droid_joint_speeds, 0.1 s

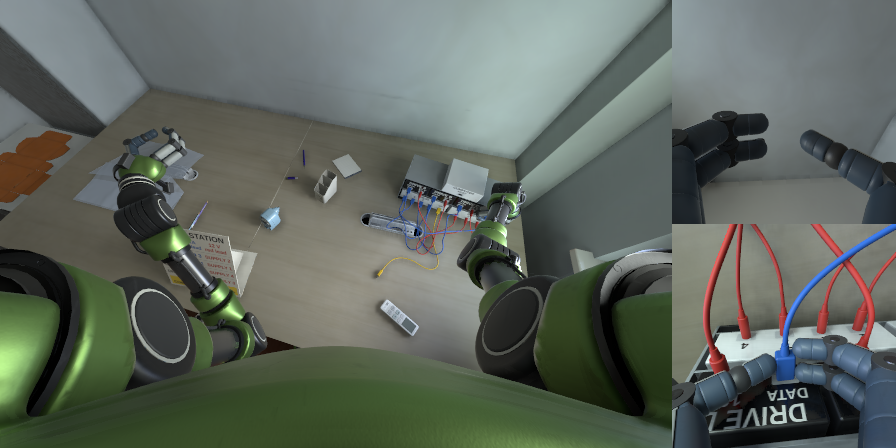R joints 37 35 47 -36 -65 -90, 565 -644 849, 22 -2 -98, 37 93 6, 13, tips 0 -14 128, 12 15 130, -12 16 131. L joints 33 -2 141 1 -46 -86, 546 412 1320, 99 -13 9, 14 99 -4, 25, tips 0 21 129, 12 -20 131, -12 -20 130. Torso joints 703. Base. Head 0 62. Camera 99 -1 1690, 47 0 -88, 0 -100 0

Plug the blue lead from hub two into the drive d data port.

[0.03, -0.33, 0.81, 0.12, -0.38, -0.33, 0.86, 0.000, -0.009, 0.002, 0.000, 0.000, 0.000, 0.000, 0.000, 0.000, -0.40, -0.21, 0.03, -0.02, -0.76, 0.74, 0.80, 0.000, 0.000, 0.000, 0.000, 0.000, 0.000, 0.000, 0.000, 0.000, 0.000, 0.000, 0.000, 0.00, 0.00, 0.00]
